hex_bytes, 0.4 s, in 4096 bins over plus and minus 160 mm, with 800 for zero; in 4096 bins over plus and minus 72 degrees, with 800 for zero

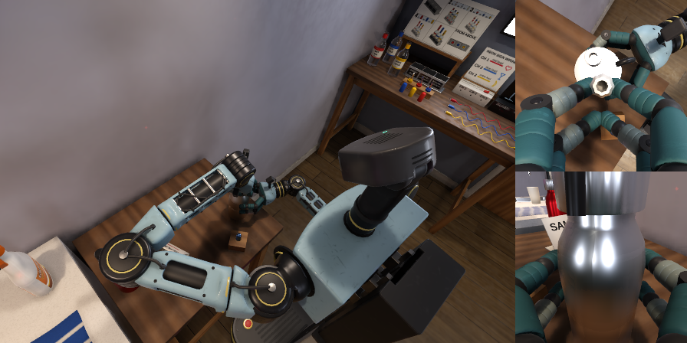R 33 858 560, -95 8 -30, -30 0 95, 66, tips 19 -41 131, 19 42 131, -19 42 131, -19 -42 131. L 28 733 523, 7 91 40, 98 1 -20, 7, tips 19 12 130, 19 -11 130, -19 -5 128, -19 5 129. Base. Camera 951, 9 77 63, 99 -11 0

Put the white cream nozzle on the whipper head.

8008008008008008008988008008008008008008008008008008008008057E38037B17FD8ABFFF800800800800800800800800800800800800800800800
